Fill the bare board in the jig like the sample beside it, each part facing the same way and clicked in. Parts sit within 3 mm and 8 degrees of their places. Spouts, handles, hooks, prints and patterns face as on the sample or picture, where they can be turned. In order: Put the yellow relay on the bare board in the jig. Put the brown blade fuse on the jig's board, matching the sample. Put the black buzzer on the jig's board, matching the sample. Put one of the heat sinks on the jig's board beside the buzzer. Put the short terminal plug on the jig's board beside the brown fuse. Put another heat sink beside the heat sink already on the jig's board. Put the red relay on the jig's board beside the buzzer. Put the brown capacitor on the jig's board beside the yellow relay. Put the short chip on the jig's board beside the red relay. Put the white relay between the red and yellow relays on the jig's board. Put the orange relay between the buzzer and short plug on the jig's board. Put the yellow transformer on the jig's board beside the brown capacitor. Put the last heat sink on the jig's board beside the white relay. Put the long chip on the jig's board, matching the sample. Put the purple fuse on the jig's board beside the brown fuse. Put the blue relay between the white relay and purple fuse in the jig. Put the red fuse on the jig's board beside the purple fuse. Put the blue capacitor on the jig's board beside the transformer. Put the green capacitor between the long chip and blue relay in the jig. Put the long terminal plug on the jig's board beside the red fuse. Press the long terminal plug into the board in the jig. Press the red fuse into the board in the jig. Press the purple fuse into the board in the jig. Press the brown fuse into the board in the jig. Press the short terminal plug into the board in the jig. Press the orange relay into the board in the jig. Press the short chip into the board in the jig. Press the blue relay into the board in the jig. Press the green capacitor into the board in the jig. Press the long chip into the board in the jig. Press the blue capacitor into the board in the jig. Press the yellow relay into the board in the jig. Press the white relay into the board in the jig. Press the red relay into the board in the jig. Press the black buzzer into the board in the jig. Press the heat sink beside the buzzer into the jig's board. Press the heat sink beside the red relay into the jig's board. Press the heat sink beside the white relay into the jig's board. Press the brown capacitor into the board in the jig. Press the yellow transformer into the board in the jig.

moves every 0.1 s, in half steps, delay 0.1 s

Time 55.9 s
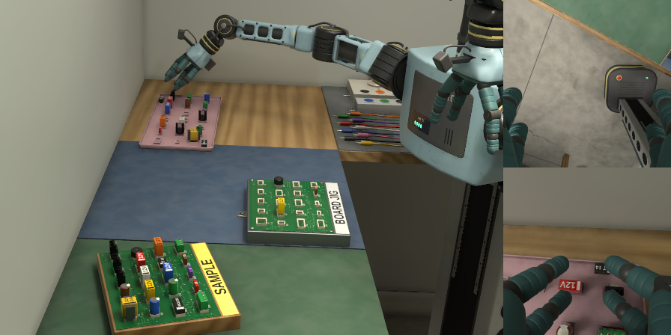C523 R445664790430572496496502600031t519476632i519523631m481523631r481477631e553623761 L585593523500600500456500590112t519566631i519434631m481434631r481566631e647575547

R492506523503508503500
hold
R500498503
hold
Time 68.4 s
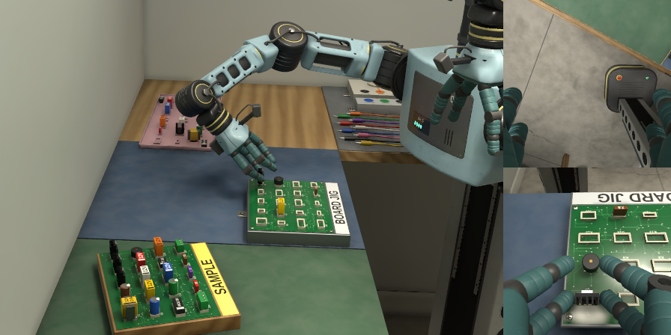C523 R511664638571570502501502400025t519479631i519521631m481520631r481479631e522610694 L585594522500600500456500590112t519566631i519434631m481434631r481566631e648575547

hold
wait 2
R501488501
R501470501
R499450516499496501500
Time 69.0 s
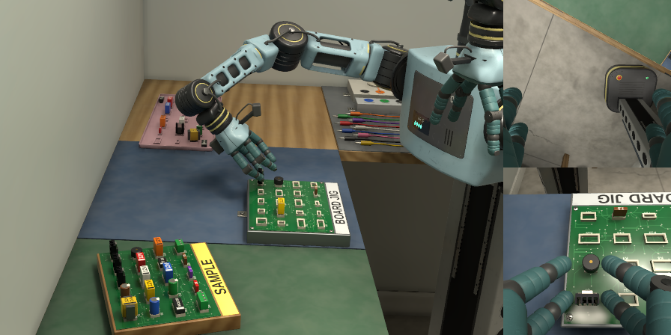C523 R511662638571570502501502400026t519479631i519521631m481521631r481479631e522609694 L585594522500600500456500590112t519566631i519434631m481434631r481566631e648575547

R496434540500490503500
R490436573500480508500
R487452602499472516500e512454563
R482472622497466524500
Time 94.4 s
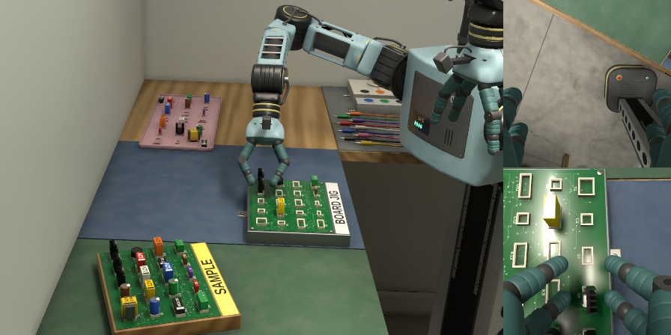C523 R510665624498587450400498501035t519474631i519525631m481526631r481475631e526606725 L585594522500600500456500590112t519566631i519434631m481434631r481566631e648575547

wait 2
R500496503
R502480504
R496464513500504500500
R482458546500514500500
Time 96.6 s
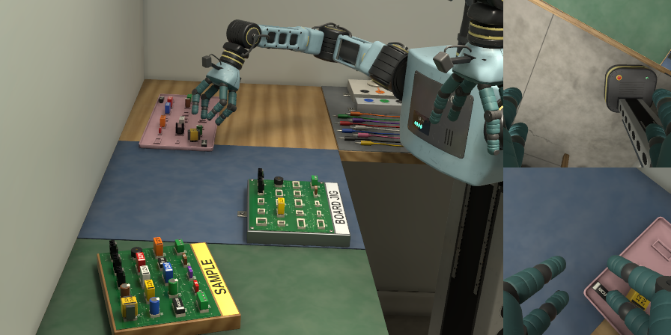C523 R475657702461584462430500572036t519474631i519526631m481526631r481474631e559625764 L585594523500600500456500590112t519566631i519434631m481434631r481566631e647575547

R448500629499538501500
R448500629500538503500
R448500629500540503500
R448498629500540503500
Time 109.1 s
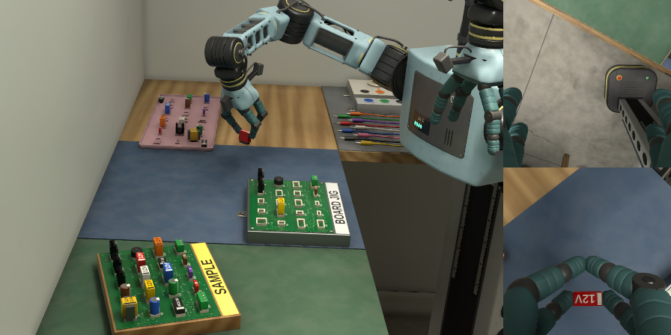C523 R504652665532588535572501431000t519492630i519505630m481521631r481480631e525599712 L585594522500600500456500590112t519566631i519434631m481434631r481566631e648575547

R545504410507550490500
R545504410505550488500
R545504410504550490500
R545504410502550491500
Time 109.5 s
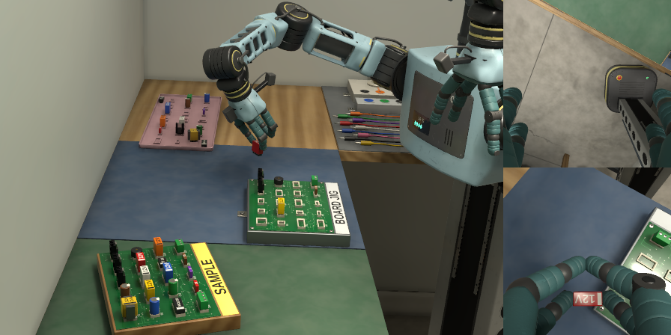C523 R512652649546585527549501413000t519492630i519505630m481521631r481480631e524600701 L585594522500600500456500590112t519566631i519434631m481434631r481566631e648575547

R545506410501550493500
R543508412500550492500
R542510416498548493500
R537510425498542496500
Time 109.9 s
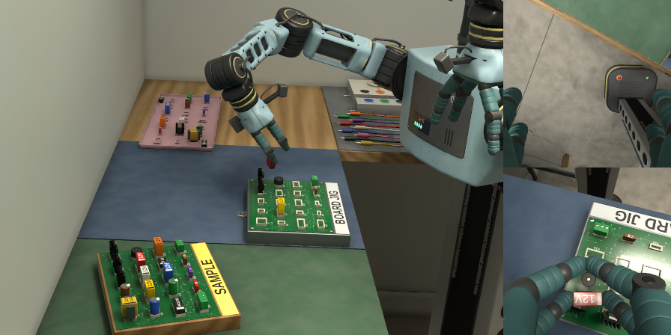C523 R519653633555583514523501403000t519492630i519505630m481521631r481480631e524602694 L585594522500600500456500590112t519566631i519434631m481434631r481566631e648575547

R528508447499532499500
R516504471
hold
hold
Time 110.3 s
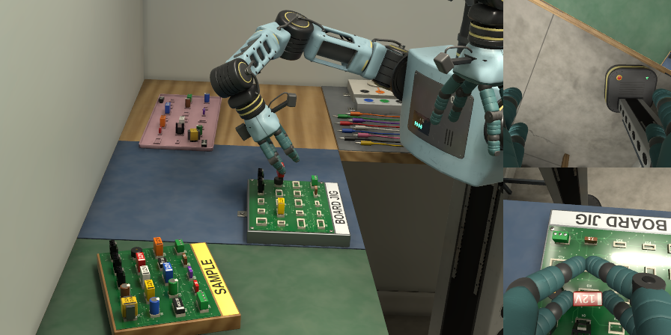C523 R522654626556582506509501400000t519492630i519505630m481521631r481480631e524602692 L585594522500600500456500590112t519566631i519434631m481434631r481566631e648575547

R501500501
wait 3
R502500504
R500502506
hold
hold
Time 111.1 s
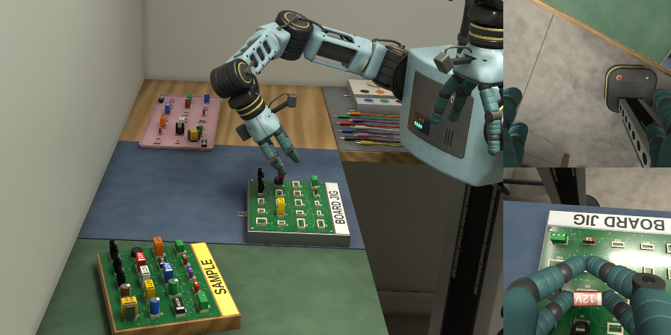C523 R522654626557582506509501400000t519492630i519505630m481521631r481480631e524602692 L585594522500600500456500590112t519566631i519434631m481434631r481566631e648575547

hold
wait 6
R502502504500510500500
R502510504499518499500e499496516
R502524504499518499500e498502517
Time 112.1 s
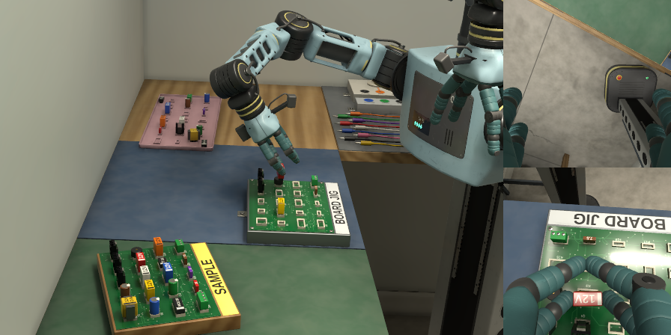C523 R522655626557582504506501400000t519492630i519505630m481521631r481480631e524602694 L585594522500600500456500590112t519566631i519434631m481434631r481566631e648575547

R503536503
R501540501500506500500
R501536501
R500528503
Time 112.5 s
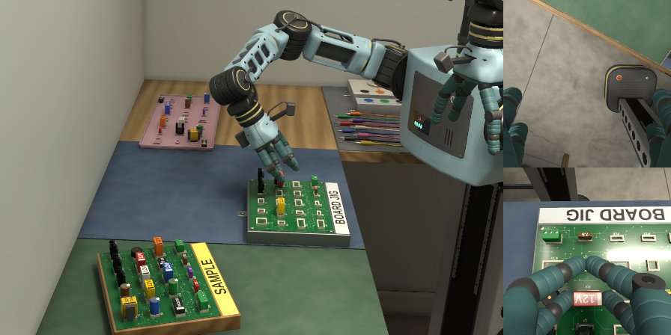C523 R522661626558582500499500400000t519492630i519505630m481521631r481480631e523604695 L585594522500600500456500590112t519566631i519434631m481434631r481566631e648575547

R502518504499500501500
R502510504
R501506501
R501504501
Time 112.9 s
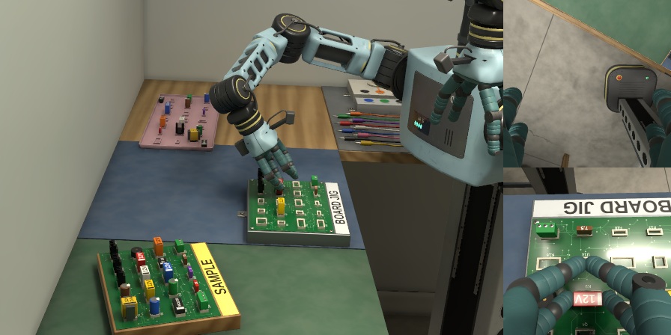C523 R522664626557582499499500400000t519492630i519505630m481521631r481480631e523605695 L585594522500600500456500590112t519566631i519434631m481434631r481566631e648575547

hold
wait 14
Rt500499500i500500499m500497499r500503499
Rt500490501i500510501m500499500r500500499
Rt500483501i500519501m500503500r500497500
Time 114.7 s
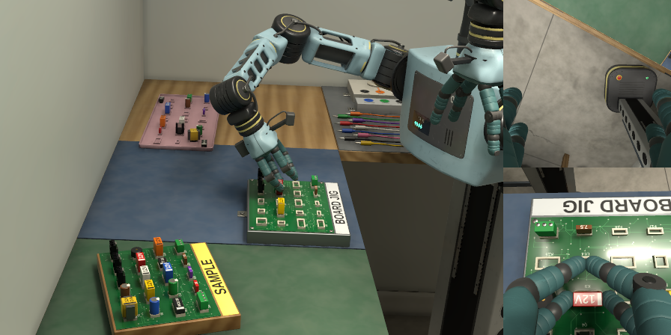C523 R522664626557582499499500400002t519489631i519507630m481521631r481480631e523605695 L585594522500600500456500590112t519566631i519434631m481434631r481566631e648575547

Rt500484500i500519500r500496500
Rt500491500i500512500m500503501r500496501
Rt500497500r500498501
Rm500501500
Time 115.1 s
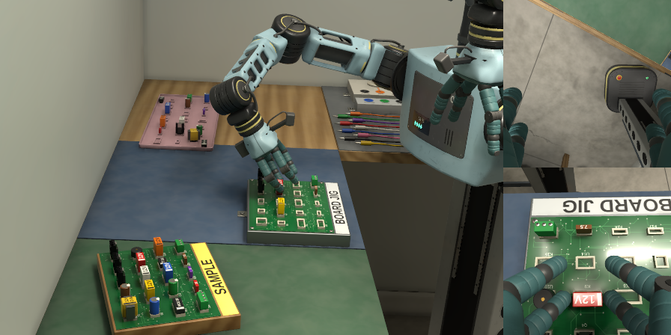C523 R522665626557582499499500400034t519475631i519525631m481524631r481476631e523605695 L585594522500600500456500590112t519566631i519434631m481434631r481566631e648575547

Rt500501500
Ri500499500
R500498503
R500484503t500501500
R502466504
R491458530501490501500
R479460567500476503500
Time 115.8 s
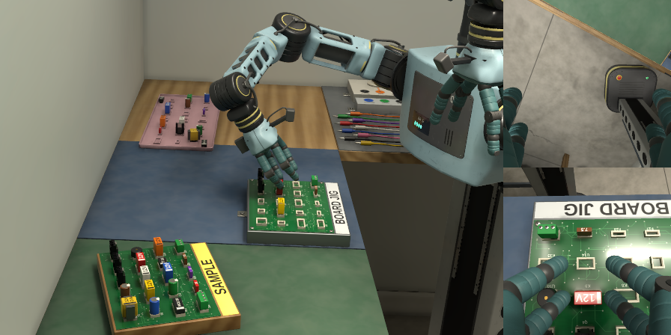C523 R522660627557582500500500400033t519476631i519524631m481524631r481476631e523603696 L585594522500600500456500590112t519566631i519434631m481434631r481566631e648575547

R466470599500464506500
R458482616498456509500
R457490623498454511500
R457494623498454514500
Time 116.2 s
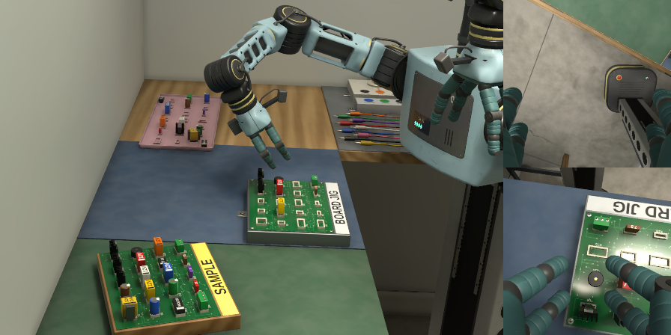C523 R515656645552585511523499403032t519476631i519524631m481524631r481476631e524601706 L585594522500600500456500590112t519566631i519434631m481434631r481566631e648575547

R458496622496454516500
R459496620495454517500
R459496620495454517500
R458496622492454517500e526500584
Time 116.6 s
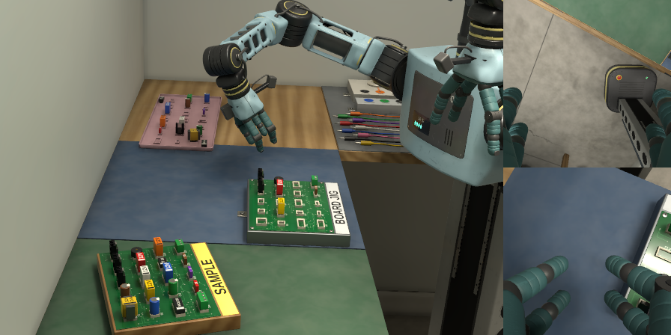C523 R507656666539590520548499412032t519476631i519524631m481524631r481476631e526601720 L585594522500600500456500590112t519566631i519434631m481434631r481566631e648575547

R457498623491454516500
R457498623492454514500
R455498625492454512500
R453498625493454510500
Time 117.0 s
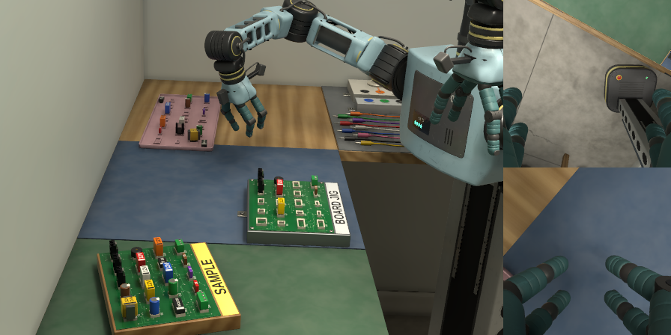C523 R499656687525594523570499428032t519476631i519524631m481524631r481476631e532603736 L585594523500600500456500590112t519566631i519434631m481434631r481566631e648575547

R451500626493452507500
R450500628497452506500
R450500628500450503500
R450500628504452501500
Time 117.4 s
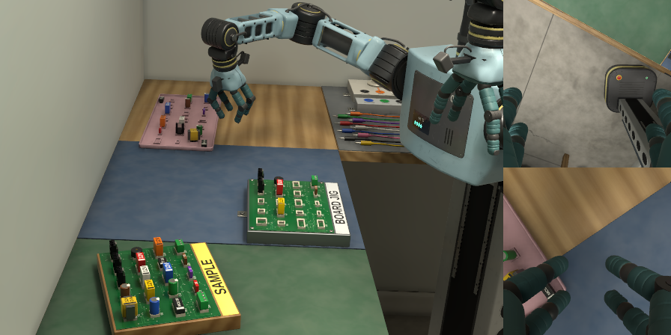C523 R490656709515596525587499451032t519476631i519524631m481524631r481476631e538608747 L585594523500600500456500590112t519566631i519434631m481434631r481566631e648575547

R450502625507452498500e525512529
R450502622510452498500
R448502621513452498500
R450500619514452499500
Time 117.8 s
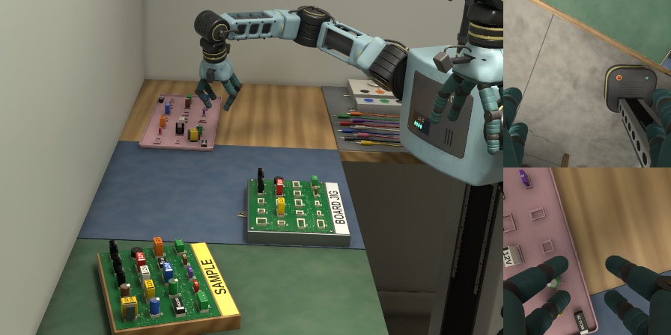C523 R480656730508595531597499477032t519476631i519524631m481524631r481476631e542611751 L585594523500600500456500590112t519566631i519434631m481434631r481566631e647575547

R451502618516454501500
R452502617518454501500
R452502617519454504500
R454502615519452504500
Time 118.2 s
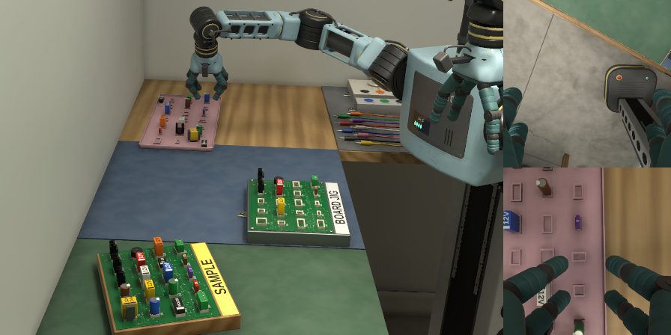C523 R471657750499592540600500504032t519476631i519524631m481524631r481476631e544613754 L585594523500600500456500590112t519566631i519434631m481434631r481566631e647575547

R452510617516452504500
R452520617514452505500
R454532615512454505500
R456544609507456504500
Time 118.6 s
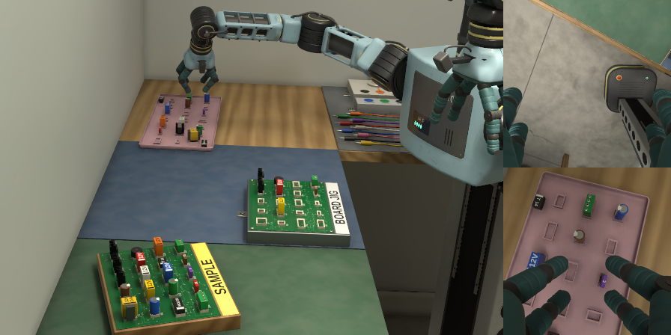C523 R462660770485588544595500531032t519476631i519524631m481524631r481476631e546616756 L585593523500600500456500590112t519566631i519434631m481434631r481566631e647575547

R465544588506464503500
R477536563503474503500
R486522536503484503500
hold
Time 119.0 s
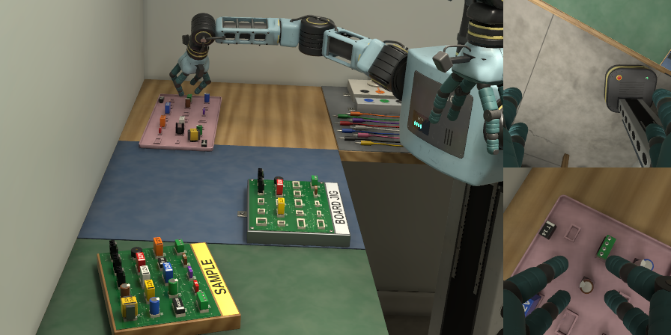C523 R457666782478588543589500546032t519476631i519524631m481524631r481476631e546618756 L585593523500600500456500590112t519566631i519434631m481434631r481566631e647575547

hold
hold
R503498500
hold
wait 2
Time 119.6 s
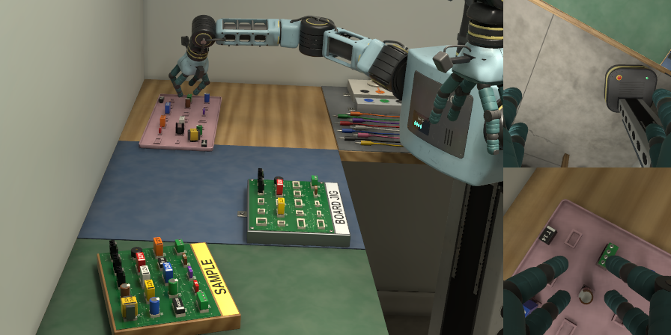C523 R456667783476587543588500548032t519476631i519524631m481524631r481476631e546618756 L585593523500600500456500590112t519566631i519434631m481434631r481566631e647575547

R503496497
hold
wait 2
R503512500t500501500i500499500m500499500r500502500
R501526499t500506498i500491498m500492498r500510497
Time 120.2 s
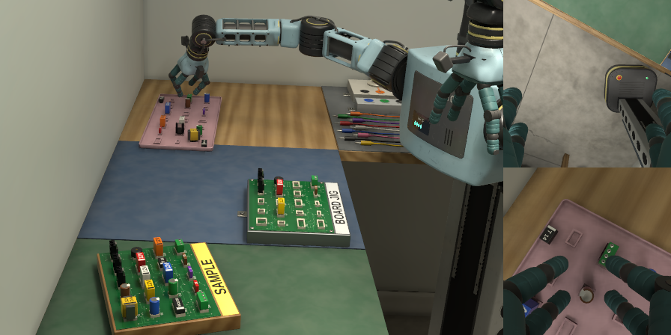C523 R456667783476587543588500548032t519476631i519524631m481524631r481476631e546618756 L585593523500600500456500590112t519566631i519434631m481434631r481566631e647575547

R501530499500502500500t500504500i500496500m500496500r500504500
R501524499t500506498i500491497m500491497r500510497
R503514500t500499501i500501501m500501501r500499501
Rt500499501m500501501
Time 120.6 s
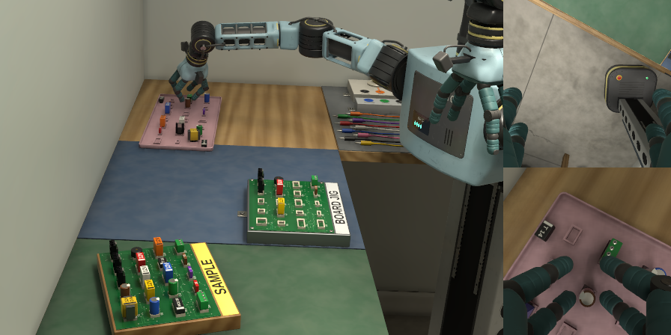C523 R456672783477587543588500548019t519482630i519517630m481517629r481484630e546619756 L585593523500600500456500590112t519566631i519434631m481434631r481566631e647575547

hold
hold
hold
Rt500506500i500495500m500495500r500505500
hold
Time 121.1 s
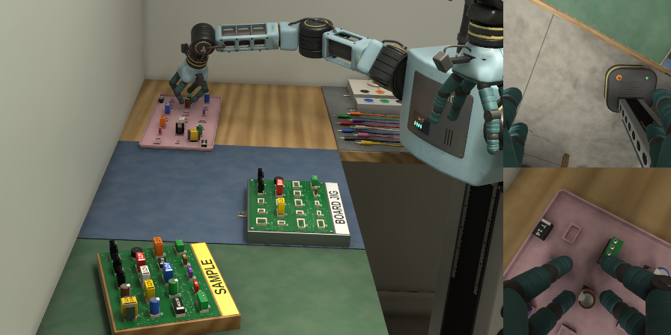C523 R456673783477587543588500548024t519480631i519520631m481520631r481481631e546619756 L585593523500600500456500590112t519566631i519434631m481434631r481566631e647575547

Rt500506500i500495500m500495500r500505500
Rt500506500i500495500m500495500r500505500
Rt500506500i500495500m500495500r500503500
Rt500506500i500495500m500501500r500500499
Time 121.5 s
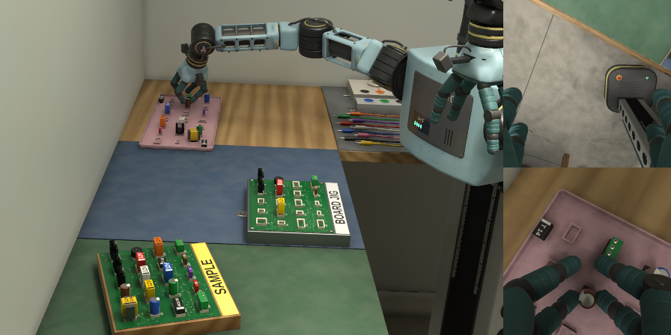C523 R456672783477587543588500548007t519489631i519513631m481514632r481485632e546619756 L585593523500600500456500590112t519566631i519434631m481434631r481566631e647575547

Rt500506500i500495500
Rt500505500i500495500
Ri500495500
Rt500503498i500496498m500494498r500504499
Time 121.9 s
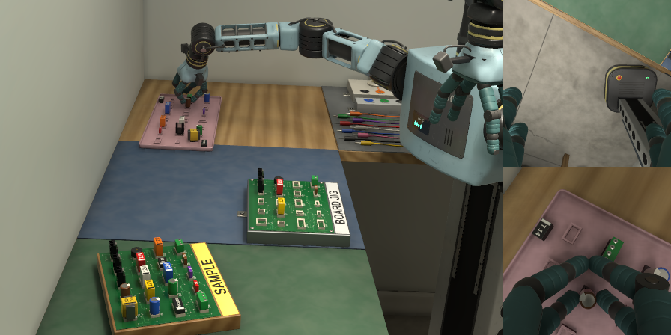C523 R456673783477587543588500548000t519495632i519508632m481516631r481485631e546619756 L585593523500600500456500590112t519566631i519434631m481434631r481566631e647575547

Rt500503498i500495497m500493498r500505499
hold
R503478497i500496498
R504448496500498503500
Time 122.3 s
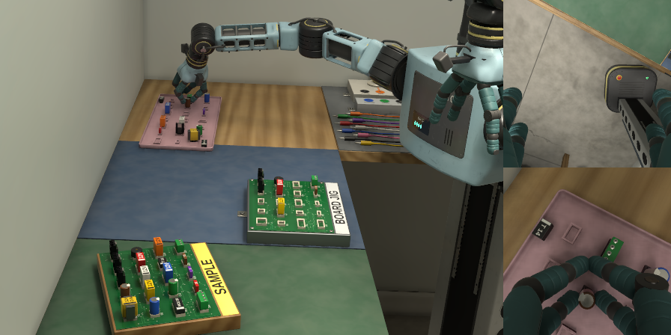C523 R456672783477587543588500548000t519495631i519508631m481514631r481485631e546619756 L585593523500600500456500590112t519566631i519434631m481434631r481566631e647575547

R508420480500490503500
R517406453500476500500
R521416427500464500500
R525440408500456500500
